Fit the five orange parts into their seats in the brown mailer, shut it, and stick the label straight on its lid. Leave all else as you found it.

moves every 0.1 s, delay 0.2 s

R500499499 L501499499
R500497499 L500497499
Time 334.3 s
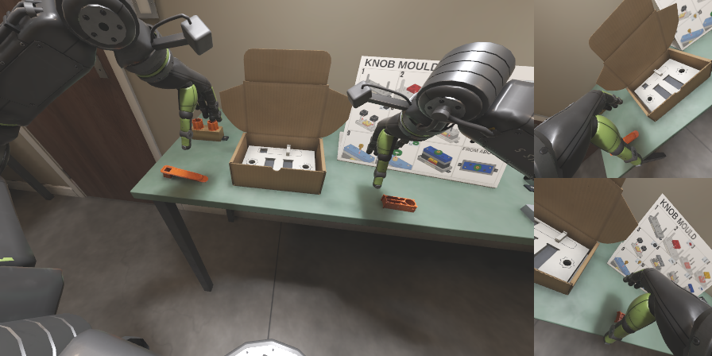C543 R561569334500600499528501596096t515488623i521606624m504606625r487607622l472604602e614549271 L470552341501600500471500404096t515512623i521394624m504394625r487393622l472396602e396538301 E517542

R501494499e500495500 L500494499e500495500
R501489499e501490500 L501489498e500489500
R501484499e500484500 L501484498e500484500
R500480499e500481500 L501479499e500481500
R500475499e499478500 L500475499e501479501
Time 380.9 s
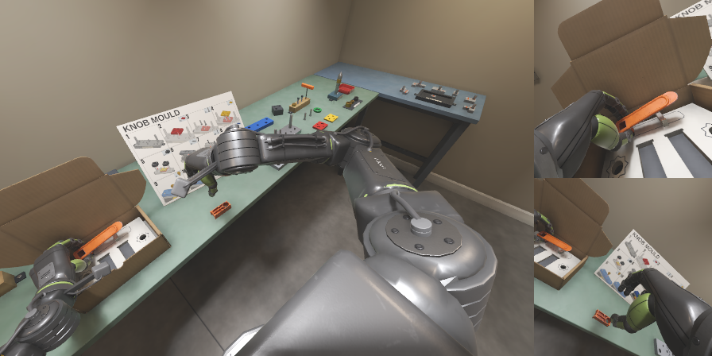C547 R462596333486598511426482565044t515517625i524576626m507576626r490541566l478539559e554574342 L379635305476578558566557451022t515471624i523434625m506434625r490457556l478459551e391595191 E460546

L501499495
L502498495498499500500
L502499496495499501500
L502499501491498502500
L501500504486496501500
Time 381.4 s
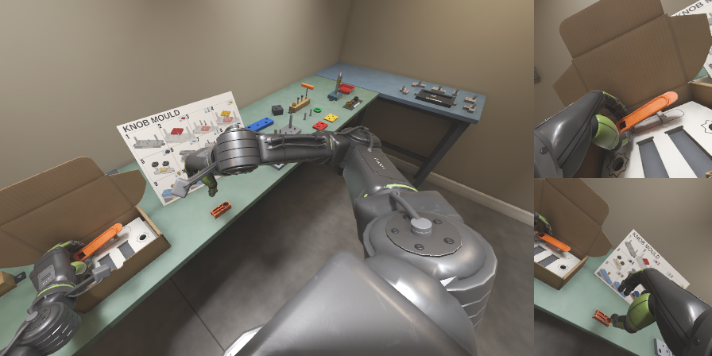C547 R462596333486598511426482565044t515517625i524576626m507576626r490541566l478539559e554574342 L379636303476579557566556451022t515471624i523434625m506434625r490457556l478459551e391595191 E460546

R501500500 L501500505484496500500e495490524
L502499505485498499500
L502499502490499499500
hold
hold
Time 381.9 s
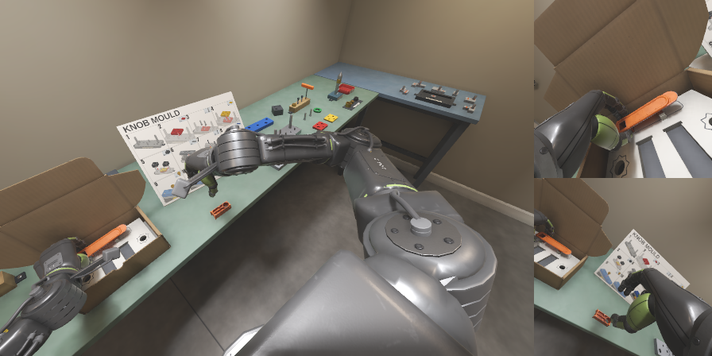C547 R462597333486598511426482565044t515517625i524576626m507576626r490541566l478539559e555574342 L379637304472589536568544442022t515471624i523434625m506434625r490457556l478459551e389592199 E460546

hold
hold
L500500500
hold
L500500499
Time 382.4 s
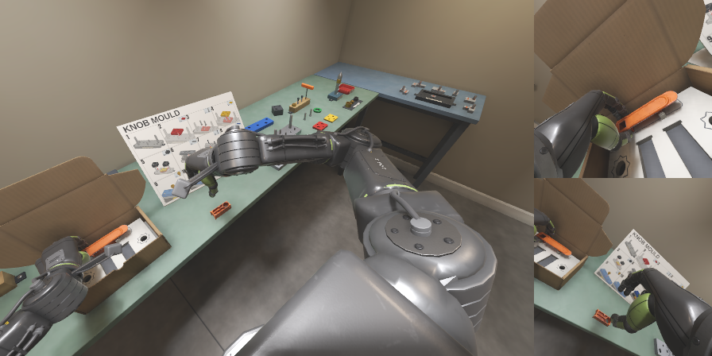C547 R462597333486598511426482565044t515517625i524576626m507576626r490541566l478539559e555574342 L379637305473590533569542441022t515471624i523434625m506434625r490457556l478459551e389591201 E460546

hold
hold
Lt501493499i500505499m500505499
L500499499t500501500i500501500m500501500
Lt500502500i500498500m500498500
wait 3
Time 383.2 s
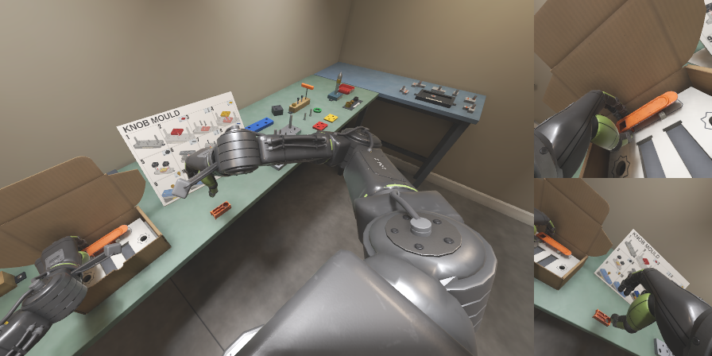C547 R462597333486598511426482565044t515517625i524576626m507576626r490541566l478539559e555574342 L379637305473590533569542441024t515472624i524432626m507433626r490457556l478459551e389591201 E460546

hold
Lt500502500
L501498499t500507501i500496500m500494500r500501502l500501502
L502497498t500509501m500493500r500500504l500501503
L502496497t500509501i500497500m499493500r500501505l501503504
L503496497t500508500m499495500r500501503l501501505
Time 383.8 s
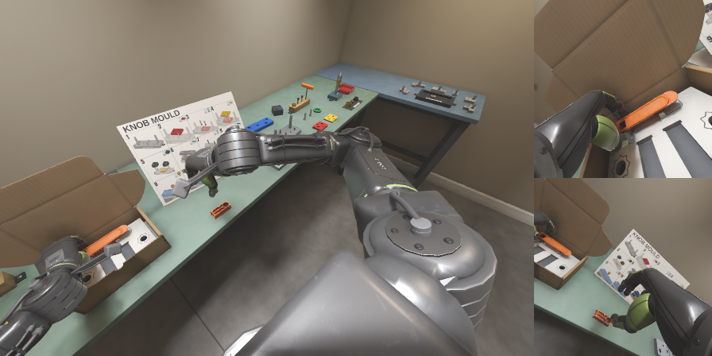C547 R462597333486598511426482565044t515517625i524576626m507576626r490541566l478539559e555574342 L379637304473590533569542441027t515473624i524431625m507432625r490457557l478459552e389591201 E460546

L503492497t500506500r501503504
L504483496t500502500m500499500r500502503l500499503
L504481496t500497500m501502500r500501503l500500502
L503489497t500496500r500500502
Lm500502500
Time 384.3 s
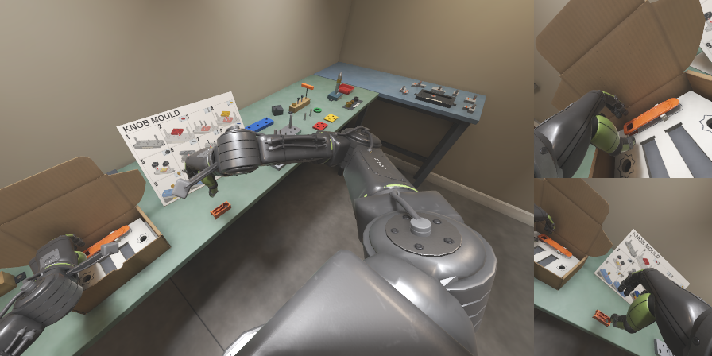C547 R462597333486598511426482565044t515517625i524576626m507576626r490541566l478539559e555574342 L381633303473591533569542441042t515483624i524428626m506425625r490460563l479460558e388590199 E460546

hold
Lt500499500m500501500r500499501
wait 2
E507500
E528501
E559502
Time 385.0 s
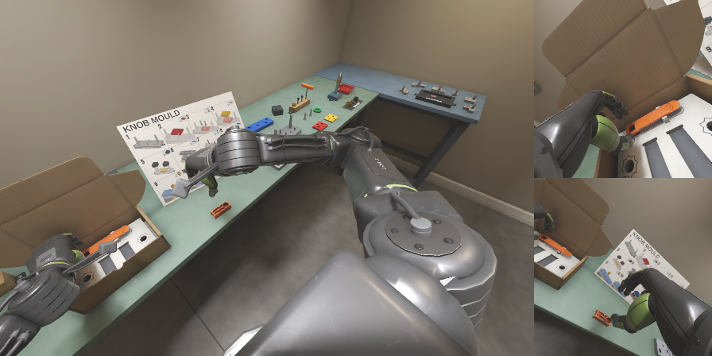C547 R462597333486598511426482565044t515517625i524576626m507576626r490541566l478539559e555574342 L382630303473590533569542441036t515479624i524428626m506428625r490460566l478461559e388589199 E460546

E593503
E621504
E638504
E644504
E636504
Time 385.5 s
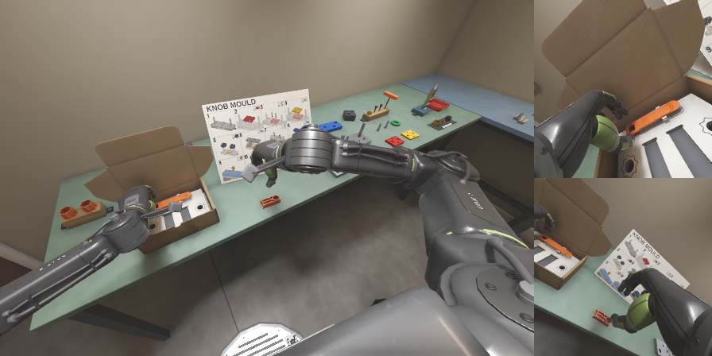C547 R500597341491598515452482586044t515517625i524576626m507576626r490541566l478539559e590574318 L414630339485590540545542421036t515479624i524428626m506428625r490460566l478461559e385589240 E480547

E616504
E586503
E550502
hold
hold
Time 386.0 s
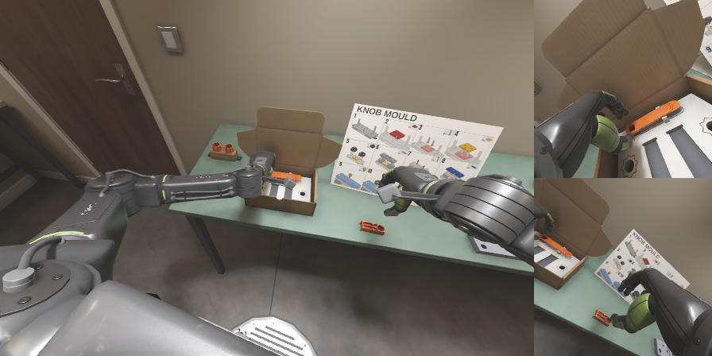C548 R573596317503598517518482597044t515517625i524576626m507576626r490541566l478539559e628574242 L505630371514590540484542411036t515479624i524428626m506428625r490460566l478461559e419588312 E519548

hold
hold
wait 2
L499485494
L499471487499500501500t500499500i500501500e497487506
L501469476494500503500t500494499i500503499m500502499r500500499
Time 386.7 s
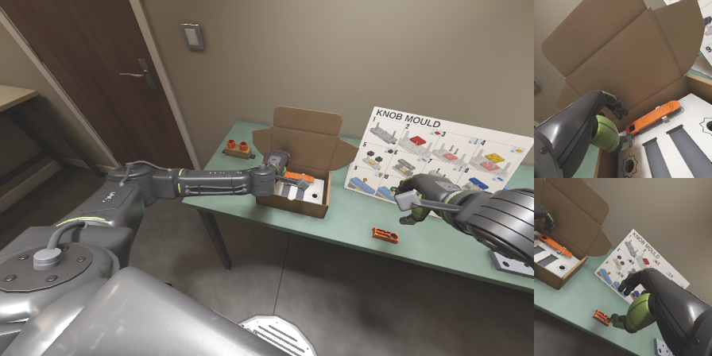C549 R580596311504598517526482595044t515517625i524576626m507576626r490541566l478539559e628574232 L517630370517590539477542412036t515479624i524428626m506428625r490460566l478461559e426588319 E524548

L505475466489500505500t500499500i500501500m500500501r500501500
L508482461486500506500m500501500
L510489460484501507500
L510495460484501507500e524496509
L508501464486500507500r500499500e523498507
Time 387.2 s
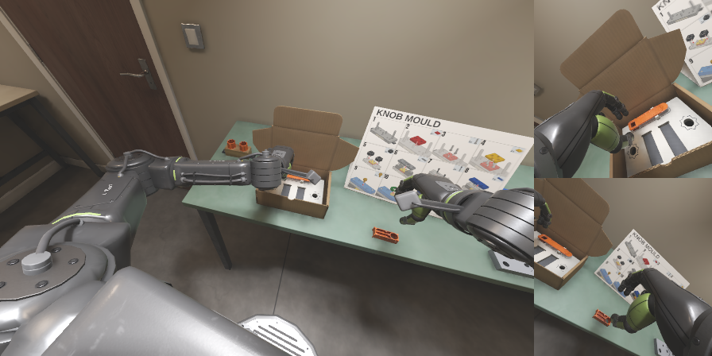C549 R580596311504598517526482595044t515517625i524576626m507576626r490541566l478539559e628574232 L518617356512596526475528407033t515477624i524429625m506428625r490460566l478461559e429583323 E524548

L505513477491500504500
L502522491496500502500
L499517498
L499505499
hold
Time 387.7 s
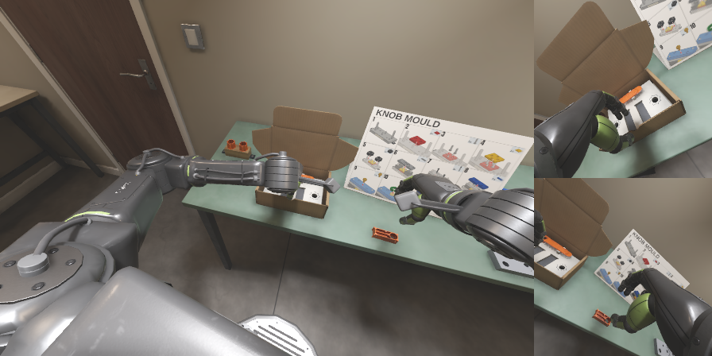C549 R580596311504598517526482595044t515517625i524576626m507576626r490541566l478539559e628574232 L521621341502600506473507404033t515477624i524429625m506429625r490460566l478461559e437584325 E524548

hold
L501508500
L501517501
L501520501501500500500
L501519500
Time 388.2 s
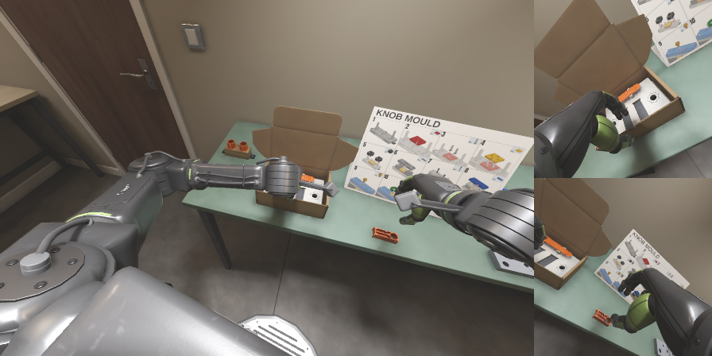C549 R580596311504598517526482595044t515517625i524576626m507576626r490541566l478539559e628574232 L521624341502600506473507404033t515477624i524429625m506429625r490460566l478461559e437586324 E524548

L501518500
L500516499
L499509500
L499502499500499500500
hold
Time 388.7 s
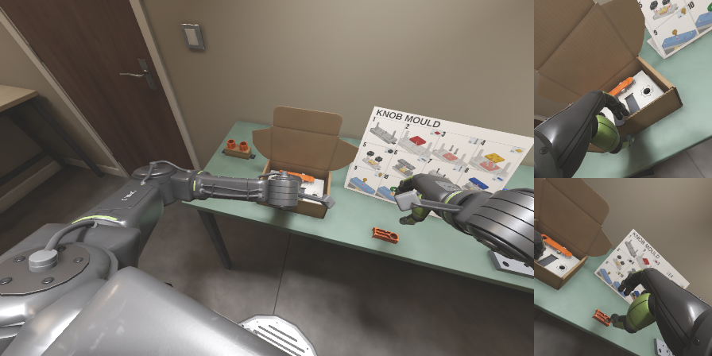C549 R580596311504598517526482595044t515517625i524576626m507576626r490541566l478539559e628574232 L522634342502600507473507404033t515477624i524429625m506429625r490460566l478461559e437591322 E524548

Lt500495500i500505500m500504500
hold
Lt500495500i500506500m500504500
Lt500496500i500506500m500504500
Lt500496500i500506500m500504500
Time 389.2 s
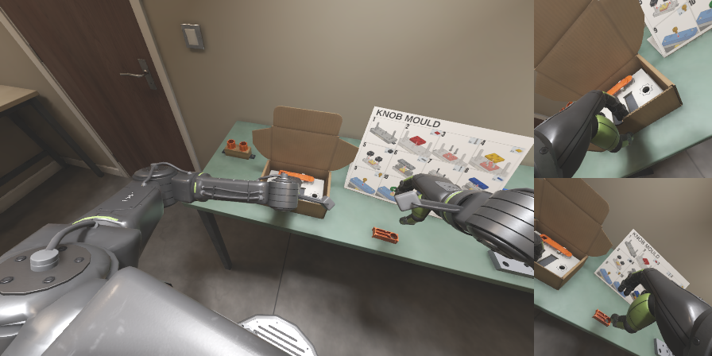C549 R580596311504598517526482595044t515517625i524576626m507576626r490541566l478539559e628574232 L522636341502600507473507404027t515474624i524432626m506432625r490460566l478461559e438591321 E524548

Lt500496500i500506500m500504500
Lt500496500i500506500m500504500
Lt500496500i500506500m500504500
Lt500496500i500506500m500504500
Lt500496500i500506499m500504500
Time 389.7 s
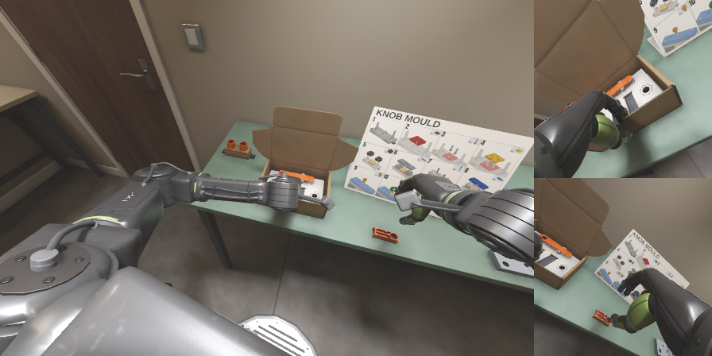C549 R580596311504598517526482595044t515517625i524576626m507576626r490541566l478539559e628574232 L522636341502600507473507404013t515468624i524441626m506438625r490460566l478461559e438591321 E524548

Lt500495500i500502499m500504500
Lt500495500m500504500
Lt500499500m500505500
Lt500501499m500505500
Lt500498499m499500500
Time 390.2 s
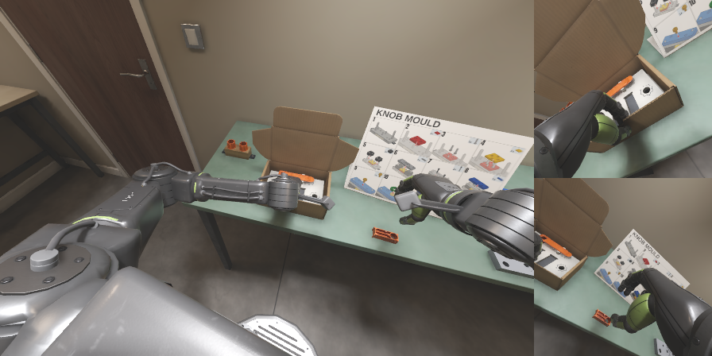C549 R580596311504598517526482595044t515517625i524576626m507576626r490541566l478539559e628574232 L522636341502600507473507404002t515463625i524446625m506444625r490460566l478461559e438591321 E524548

Lt500491498i499503499m500501499r500500499
Lt501485496i498505498m500503497r500500497l501500497
Lt501484495i498506498m500506497
L499499499t501487495i498507497r500500497
L498499494m499507497r500500497l501500498e499498501
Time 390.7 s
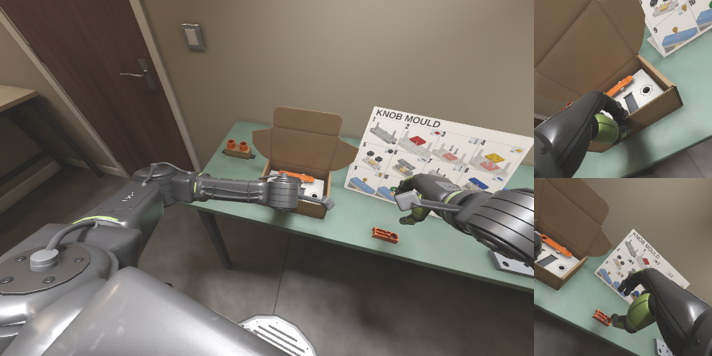C549 R580596311504598517526482595044t515517625i524576626m507576626r490541566l478539559e628574232 L522636341502600507473507404000t515460624i524446625m506446625r490460565l479461558e438591321 E524548

L496499488i499508497l500500498e498499500
L495499484r500500497l500500498e498501499
L495499484i499507498r500500497l500500498
L496499484
L496499486t501490497i499505498m500505498l500500499
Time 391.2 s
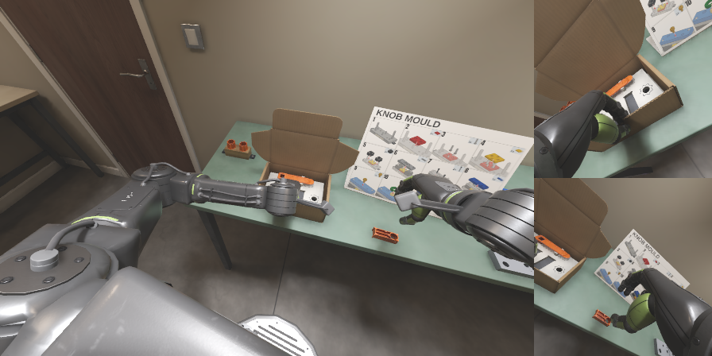C549 R580596311504598517526482595044t515517625i524576626m507576626r490541566l478539559e628574232 L521636337502600507473507404000t515460624i524447625m506446625r490460561l479461554e437591321 E524548

L497499491t500497499i499502499m500502499r500500501
Lt500501500i500499500m500499500l500500501
Lt500503500i500497500m500497500
Lt500505500i500495500m500495500
Lt500509500i500491500m500491500r500500502l500500502
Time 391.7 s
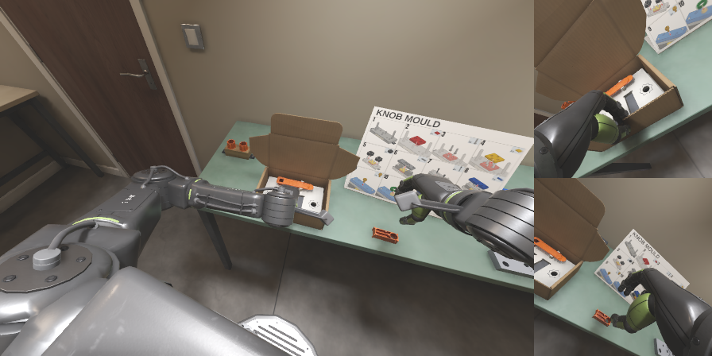C549 R580596311504598517526482595044t515517625i524576626m507576626r490541566l478539559e628574232 L519636332502600507474507404000t515461624i524446625m506445625r491460559l479461553e436592320 E524548

Lt500507500i500493500m500493500r500499503
Lt500504500m500496500r500500504
Lr499499503l500500502
Lr499500502
Lr500500502l500500502
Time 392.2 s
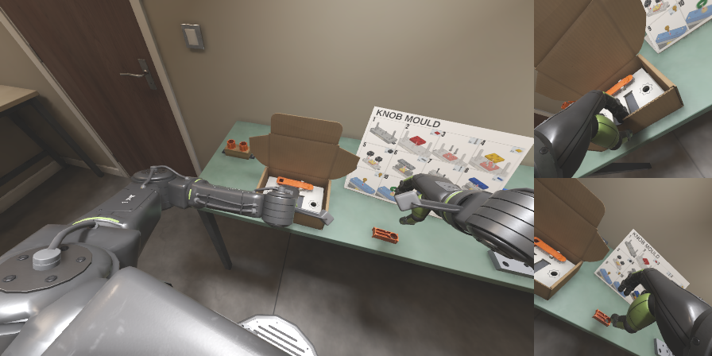C549 R580596311504598517526482595044t515517625i524576626m507576626r490541566l478539559e628574232 L519636332502600507473507404018t515470624i524437625m506436625r491459563l478461556e436592320 E524548

hold
Ll500500502
hold
Ll501500501
L499497499
L499487499
L499476499
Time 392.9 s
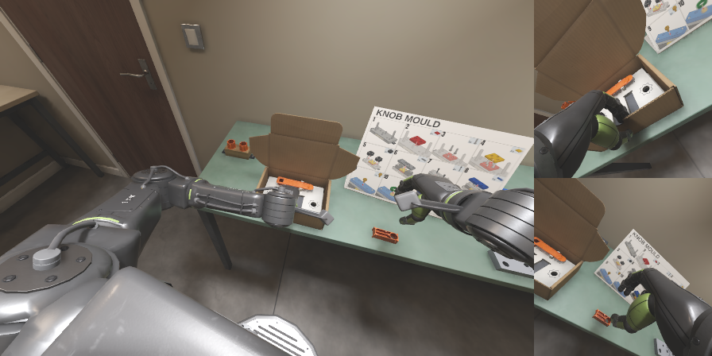C549 R580596311504598517526482595044t515517625i524576626m507576626r490541566l478539559e628574232 L519636332502600507473507404018t515470624i524437625m506436625r490460566l479461559e436592320 E524548

L496470499
L490470498
L476473498e479483503
L463478498
L462482498
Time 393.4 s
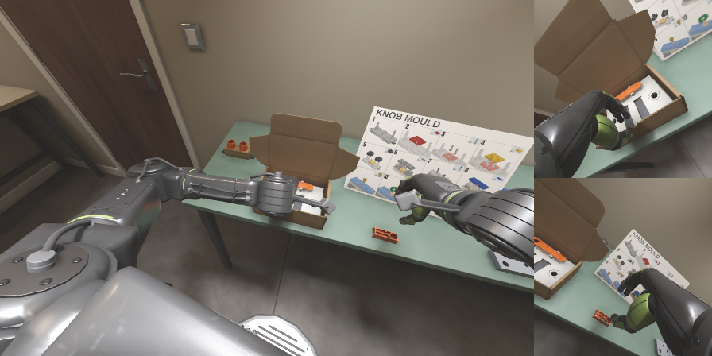C549 R580596311504598517526482595044t515517625i524576626m507576626r490541566l478539559e628574232 L516623332502600507473507404018t515470624i524437625m506436625r490460566l479461559e435588322 E524548

L468486498
L482492498
hold
hold
hold
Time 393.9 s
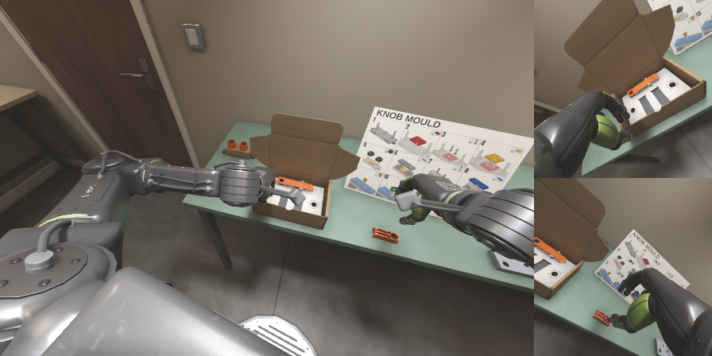C549 R580596311504598517526482595044t515517625i524576626m507576626r490541566l478539559e629574232 L502616331502600507473507404018t515470624i524437625m506436625r490460566l479461559e420581320 E524548

hold
L499499499
B500502497
B500507489
B501514476
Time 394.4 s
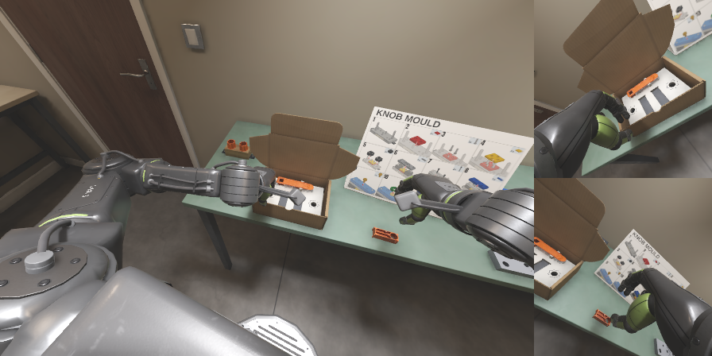C549 R580596311504598517526482595044t515517625i524576626m507576626r490541566l478539559e628574232 L502616331502600507473507404018t515470624i524437625m506436625r490460566l479461559e420581320 E524548

B502521464
B502527453
B502533444
B503538436
B504541430
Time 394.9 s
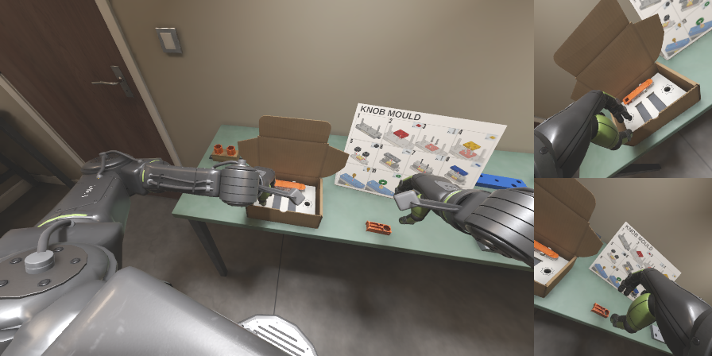C549 R579596311504598517526482595044t515517625i524576626m507576626r490541566l478539559e629574235 L501616331502600507473507404018t515470624i524437625m506436625r490460566l479461559e418581317 E524548

B504543426
B505544424
B505544425
B504542427
B504539432
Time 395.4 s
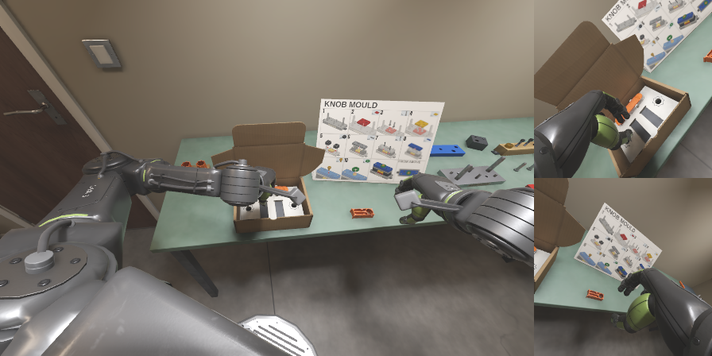C549 R580596311504598517526482595044t515517625i524576626m507576626r490541566l478539559e630574235 L502616331502600507473507404018t515470624i524437625m506436625r490460566l479461559e419581317 E524548

B503536438
B502531447
B502525456
B502519468
B501512480
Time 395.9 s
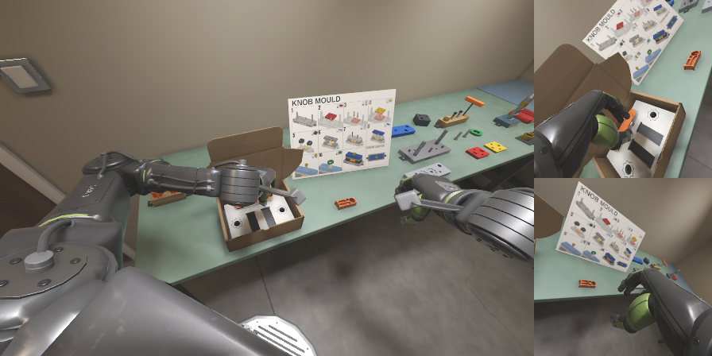C549 R580596311504598517526482595044t515517625i524576626m507576626r490541566l478539559e630574233 L502616331502600507473507404018t515470624i524437625m506436625r490460566l479461559e420581318 E524548

B500505492
hold
hold
hold
hold
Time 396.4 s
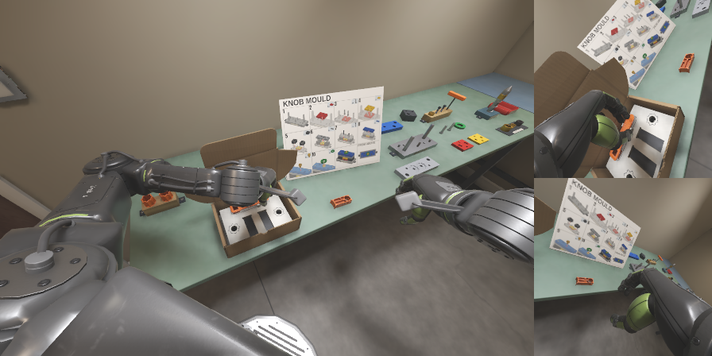C549 R580596311504598517526482595044t515517625i524576626m507576626r490541566l478539559e629574232 L502616331502600507473507404018t515470624i524437625m506436625r490460566l479461559e420581320 E524548

hold
L500486499501499500500t500512500i500488500m500488500
L501470498503497499500t500513500i500487500m500487500
L502457498505496498500e516485512
L502450498505495499500e518469518
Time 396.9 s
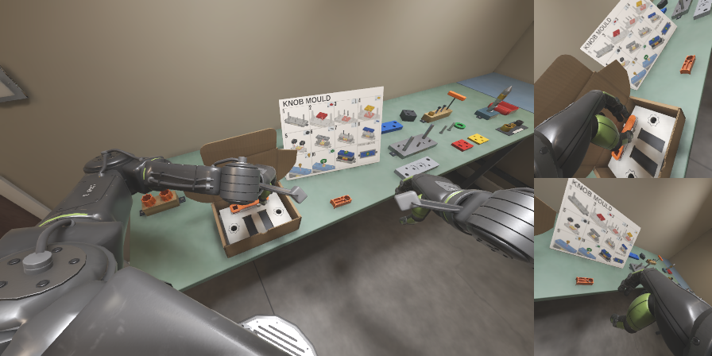C549 R580596311504598517526482595044t515517625i524576626m507576626r490541566l478539559e629574232 L502612331502600508475508404030t515476625i524431625m507430625r490460566l479461559e421580320 E524548

L500446500505494499500e516454518
L496445502505494499500e508446513
L492446505504494499500e499445506
L487448509502494500500e491445497
L481452515501493500500e480452490
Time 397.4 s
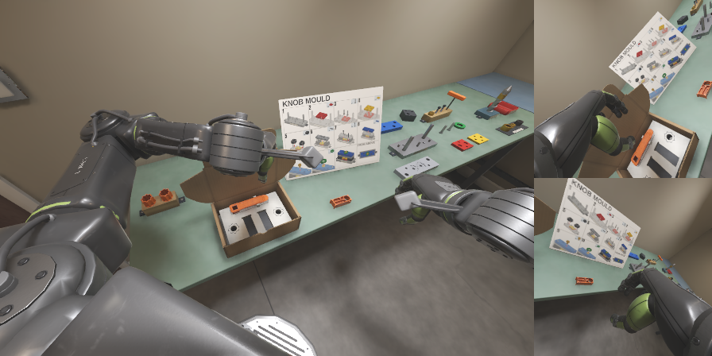C549 R580596311504598517526482595044t515517625i524576626m507576626r490541566l478539559e628573232 L501584332503598518485518403044t515483624i524424625m507423625r490460566l479461559e427561328 E524548

L476458521500491500500e473458484
L470469529499490500500e470470480
L466480534497490500500e468481478
L464491537496489499500e472496482
L464501538497489499500e479507487
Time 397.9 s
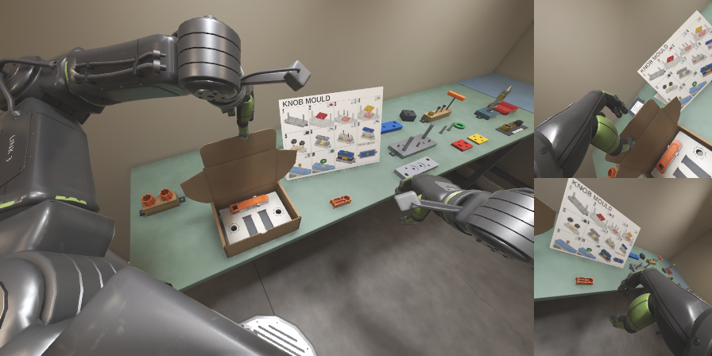C549 R580596311504598517526482595044t515517625i524576626m507576626r490541566l478539559e628574232 L489563345500598518501518402044t515483624i524424625m507423625r490460566l479461559e416537322 E524548

L466514536497489500500
L469523534496489500500
L472530532497489499500
L474534529497490499500
L477538527497490499500
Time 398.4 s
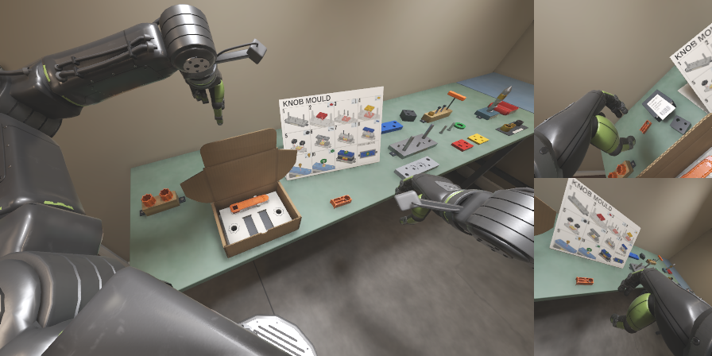C549 R580596311504598517526482595044t515517625i524576626m507576626r490541566l478539559e629574232 L472568363498599510519510402044t515483624i524424625m507423625r490460566l479461559e405540315 E524548

L480540525498491499500
L484544522499491500500
L487546519499491500500
L490548517499492499500
L492549516499492499500
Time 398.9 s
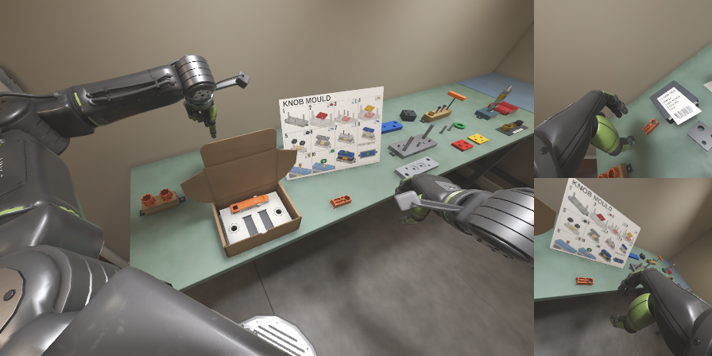C549 R580596311504598517526482595044t515517625i524576626m507576626r490541566l478539559e629574232 L460590378498600504537504407044t515483624i524424625m506423625r490460566l479461559e403548314 E524548

L493549515499492499500
L493549514499492499500e514513510
L494547513500493500500
L495544511500494500500
L496538506
